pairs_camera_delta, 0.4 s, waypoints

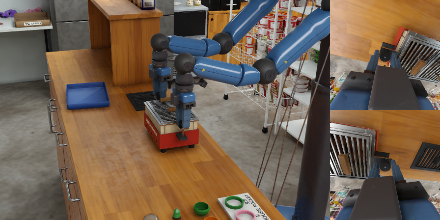R -22 -71 1892, 0 92 40, -60 -32 73, 36. L 67 43 1633, 0 92 40, -41 -37 83, 36. Base. Camera 839, 0 -92 -40

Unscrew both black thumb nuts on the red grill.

R: position x=+0 y=-1 z=+0 rotation rx=+0.0 ry=+50.7 rz=+22.3 | L: position x=+1 y=+1 z=+1 rotation rx=-0.4 ry=+50.7 rz=+22.1 | base forward=+0 left=+0 turn_left=+0.0
